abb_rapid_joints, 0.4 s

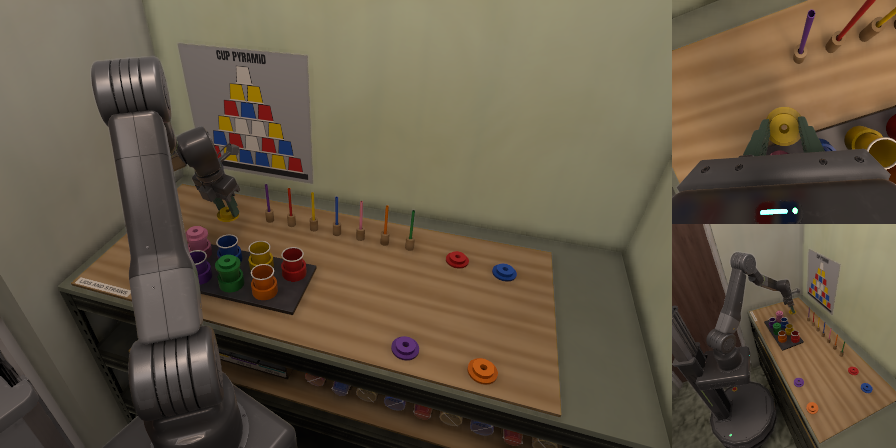R joints -51 48 78 -15 45 56, 522 399 111, 26 2 -96, 7 -100 -1, 40. Torso joints 475. Base. Camera -145 -439 826, 65 47 -60, 58 -82 -1
MoveAbsJ [-50.6,47.6,77.9,-15.4,44.7,56.5], vmax, fine, tool0;
g_MoveTo 39.7;
Set_torso [475.4];
Set_base [0.0,0.0,0.0];

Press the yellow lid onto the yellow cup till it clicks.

MoveAbsJ [-47.3,39.4,91.5,-19.1,42.4,70.7], vmax, fine, tool0;
g_MoveTo 34.8;
